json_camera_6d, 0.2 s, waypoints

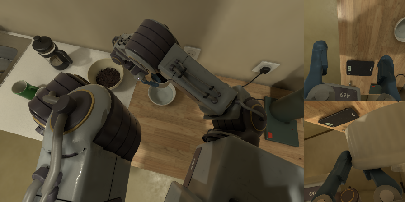R 19 -76 613, 75 54 39, 44 -84 32, 4. L -104 68 349, 0 36 93, 44 -83 32, 72. Base. Camera 788, 0 -36 -93
{"right": {"position": [0.019, -0.076, 0.613], "rotation": [-0.500, 0.072, 0.863, 0.436, -0.840, 0.322], "gripper": 0.004}, "left": {"position": [-0.104, 0.068, 0.349], "rotation": [-0.896, -0.414, 0.161, 0.444, -0.835, 0.325], "gripper": 0.072}, "base": [0.000, 0.000, 0.000]}

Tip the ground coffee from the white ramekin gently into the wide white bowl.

{"right": {"position": [0.019, -0.078, 0.612], "rotation": [-0.493, 0.060, 0.868, 0.460, -0.829, 0.318], "gripper": 0.000}, "left": {"position": [-0.104, 0.068, 0.349], "rotation": [-0.896, -0.414, 0.161, 0.444, -0.835, 0.325], "gripper": 0.072}, "base": [0.000, 0.000, 0.000]}
